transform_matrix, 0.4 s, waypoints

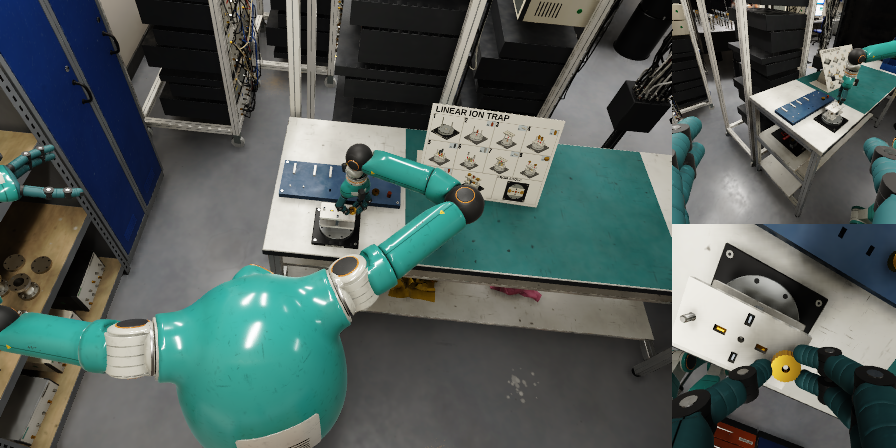R 358 -371 120, 0 0 -100, 12 -99 0, 16, tips 0 -18 145, 12 16 146, -12 16 146. L 419 318 450, 35 -87 -34, -92 -38 2, 126, tips 0 75 145, 12 -74 147, -12 -74 147. Base. Camera -393 -2 1272, 51 -22 -83, -32 -95 5
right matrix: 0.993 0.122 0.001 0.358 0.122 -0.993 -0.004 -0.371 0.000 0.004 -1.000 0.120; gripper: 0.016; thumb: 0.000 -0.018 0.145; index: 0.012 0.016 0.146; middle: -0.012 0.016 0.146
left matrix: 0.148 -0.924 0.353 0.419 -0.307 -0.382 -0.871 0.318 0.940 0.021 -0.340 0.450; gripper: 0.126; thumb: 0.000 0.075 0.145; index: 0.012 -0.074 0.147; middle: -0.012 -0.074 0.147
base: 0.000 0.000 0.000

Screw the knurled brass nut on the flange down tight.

right matrix: 0.717 -0.697 -0.003 0.360 -0.697 -0.717 -0.007 -0.371 0.003 0.007 -1.000 0.121; gripper: 0.002; thumb: 0.000 -0.011 0.142; index: 0.012 0.010 0.144; middle: -0.012 0.010 0.144
left matrix: 0.149 -0.922 0.357 0.419 -0.308 -0.387 -0.869 0.318 0.940 0.020 -0.341 0.450
